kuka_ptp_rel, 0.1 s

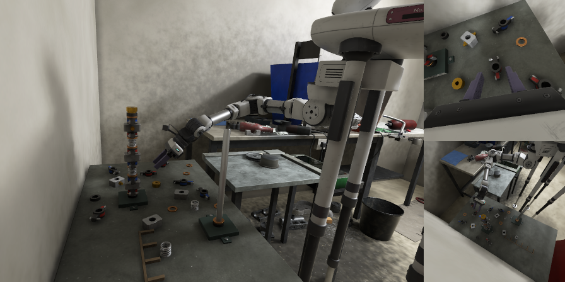R joints 14 89 -106 103 -124 36 43, 696 436 813, 29 65 -71, 91 -42 -1, 49. Torso joints 607. Base. Camera -127 906 1167, 70 -67 -25, -67 -74 8

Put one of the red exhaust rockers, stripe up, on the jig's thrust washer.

PTP_REL {A1 0.01, A2 0.03, A3 0.02, A4 0.05, A5 -0.01, A6 0.03, A7 0.03}
